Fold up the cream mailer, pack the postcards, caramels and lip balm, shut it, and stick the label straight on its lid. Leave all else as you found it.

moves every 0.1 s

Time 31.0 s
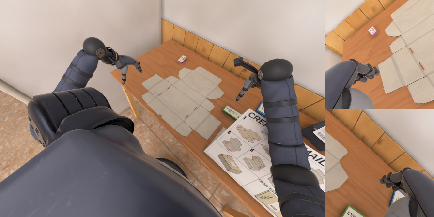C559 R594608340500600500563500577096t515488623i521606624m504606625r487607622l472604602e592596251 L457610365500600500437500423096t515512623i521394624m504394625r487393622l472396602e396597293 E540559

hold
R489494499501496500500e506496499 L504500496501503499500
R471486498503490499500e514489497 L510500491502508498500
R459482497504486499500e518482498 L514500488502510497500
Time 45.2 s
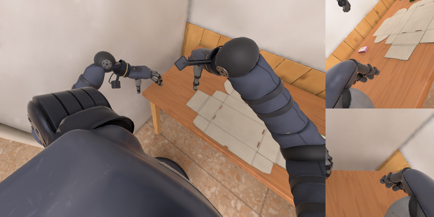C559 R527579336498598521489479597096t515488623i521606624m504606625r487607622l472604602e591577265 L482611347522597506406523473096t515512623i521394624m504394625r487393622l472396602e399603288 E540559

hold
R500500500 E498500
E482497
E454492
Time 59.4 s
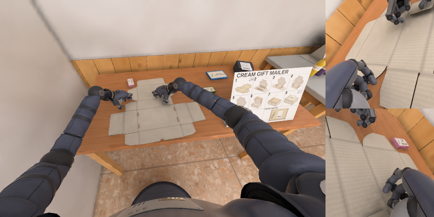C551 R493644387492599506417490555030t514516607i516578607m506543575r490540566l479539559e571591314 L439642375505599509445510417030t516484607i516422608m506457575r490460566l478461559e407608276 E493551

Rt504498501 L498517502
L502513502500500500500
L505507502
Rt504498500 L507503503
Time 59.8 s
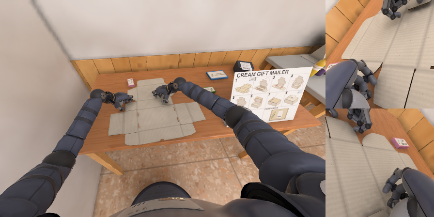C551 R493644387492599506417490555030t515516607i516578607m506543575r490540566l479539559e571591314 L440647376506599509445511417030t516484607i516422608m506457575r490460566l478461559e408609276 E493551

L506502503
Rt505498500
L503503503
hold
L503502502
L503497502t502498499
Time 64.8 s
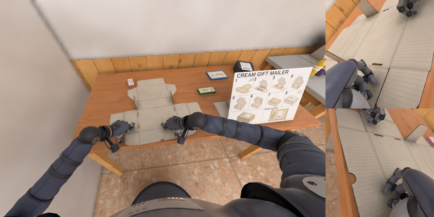C551 R510647327500600500417500555029t515517607i516578607m506543575r490540566l479539559e607595290 L451647323505599509445510417031t515485607i516422608m506457575r490460566l478461559e393616233 E493551

Rt501498501i500499501 Lt501499500
hold
R501508501 L503502502
hold
Rt502499500 L503497502t503499499
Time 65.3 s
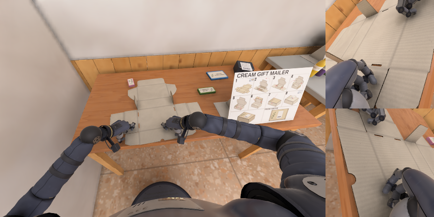C551 R510647327500600501417500555030t515516607i516577608m506543575r490540566l479539559e608595290 L451647323505599509445510417031t514485607i516422608m506457575r490460566l478461559e394617233 E493551

L503491501
L505486501t504498499
Ri499501500 L507484502
L510482503
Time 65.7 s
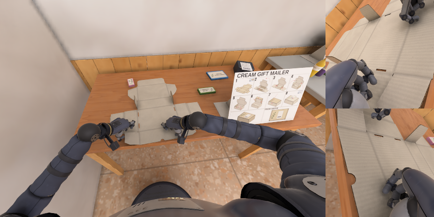C551 R511647327500600500417500555030t515516607i516577607m506543575r490540566l479539559e608595290 L452641323505599509445510417031t514485607i516422608m506457575r490460566l478461559e393616235 E493551

L513482503t505498499
Ri499501501 L516484503
L519485504
L522487505t506498499
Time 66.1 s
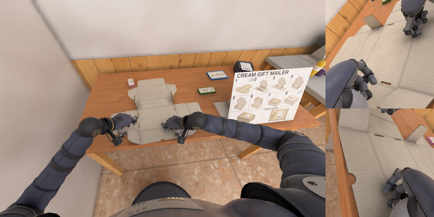C551 R511647327500600501417500555030t515516607i516577607m506543575r490540566l479539559e608595290 L458633324505599509445510417030t515484607i516422608m506457575r490460566l478461559e396617242 E493551

L525491505
Rt502499501 L526498506e522511515
Ri499502501 L527505506t504501500
Rt503499501 L527511506t502503501
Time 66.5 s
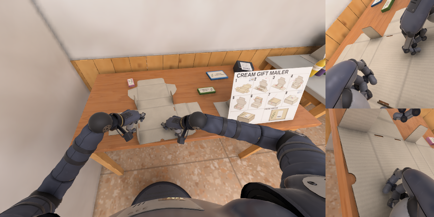C551 R510647327500600501417499555029t515516607i516578608m506543575r490540566l479539559e607595290 L468629326506599509445511417025t520479605i516422608m506457575r490460566l478461559e403620250 E493551

L526515506t501505502
L525519506t499508502
L527516506t498505501
Rt502498500 L525517505t498502500
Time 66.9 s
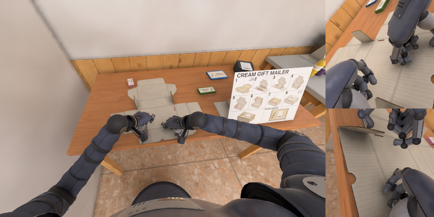C551 R510647327500600501417499555029t516516607i516578608m506543575r490540566l479539559e608595290 L480636328506599508445510417032t518486607i516422608m506457575r490460566l478461559e412624252 E493551

R502506500 L522520505t498501500
R508497502 L515521504t498500500
R516486504 L510520503
R524481508501500501500t499500500i500499500 L506516501
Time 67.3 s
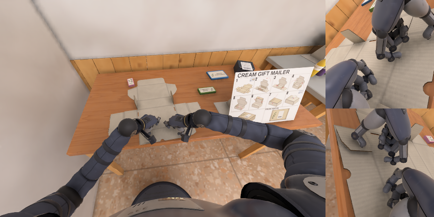C551 R515643327500600500417500555032t518515607i516579609m506543575r490540566l479539559e611592288 L486644329506599509445511417032t515486607i516422608m506457575r490460566l478461559e418626251 E493551

R531485512502500502500i500499499 L503514499t499499499
R539493518502500504500t498501500
R545499523502500505500 L501514501t502500500
R544502524502500504500 Lt503501500
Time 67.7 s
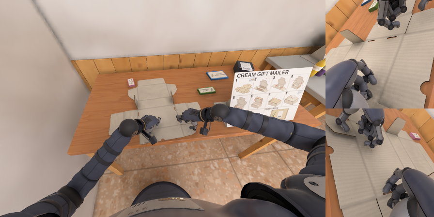C551 R533640336494600504417493555030t516516607i516578608m506543575r490540566l479539559e622581282 L486644330505599509445510417029t513483606i516422608m506457575r490460566l478461559e419626252 E493551

R538504521502500504500 Lt504501500
R525512514
R511519507 Lt505502501
R502517503
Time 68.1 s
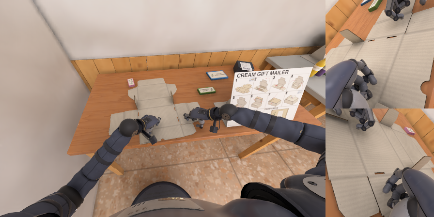C551 R541645341491599506417490555030t516516607i516578608m506543575r490540566l479539559e625577278 L486644330505599509445510417029t514483606i516422608m506457575r490460566l478461559e419626252 E493551

R499512502
R495507501 Lt505503501
R492503500
R494501500
